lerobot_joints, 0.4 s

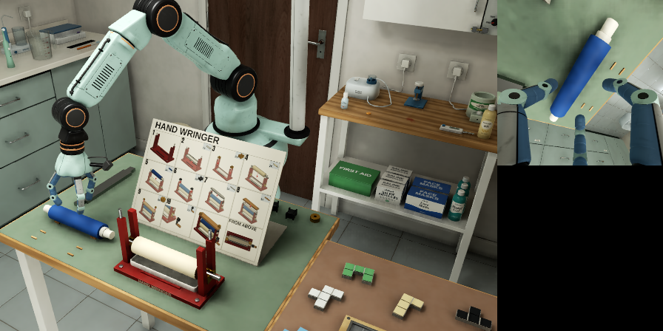R joints 17 37 90 7 39 -22, 554 -167 90, 14 0 -99, 99 0 14, 76, tips 0 -46 147, 40 23 147, -39 23 147. Torso joints 301. Base. Camera 1256 749 816, -76 -41 -50, -48 88 1
{"j1.pos": 17.5, "j2.pos": 36.8, "j3.pos": 90.4, "j4.pos": 6.6, "j5.pos": 39.2, "j6.pos": -22.4, "grip.pos": 53, "thumb_x.pos": 0.0, "thumb_y.pos": -46.0, "thumb_z.pos": 146.7, "index_x.pos": 39.7, "index_y.pos": 23.0, "index_z.pos": 146.7, "middle_x.pos": -39.5, "middle_y.pos": 22.7, "middle_z.pos": 146.7, "t1.pos": 300.9, "forward.pos": 0.0, "left.pos": 0.0, "turn_left.pos": 0.0}

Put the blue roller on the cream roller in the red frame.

{"j1.pos": 17.8, "j2.pos": 38.5, "j3.pos": 88.3, "j4.pos": 5.8, "j5.pos": 40.9, "j6.pos": -22.0, "grip.pos": 54, "thumb_x.pos": 0.0, "thumb_y.pos": -46.2, "thumb_z.pos": 146.7, "index_x.pos": 39.6, "index_y.pos": 22.5, "index_z.pos": 146.7, "middle_x.pos": -39.8, "middle_y.pos": 22.8, "middle_z.pos": 146.7, "t1.pos": 300.9, "forward.pos": 0.1, "left.pos": 0.1, "turn_left.pos": 0.0}
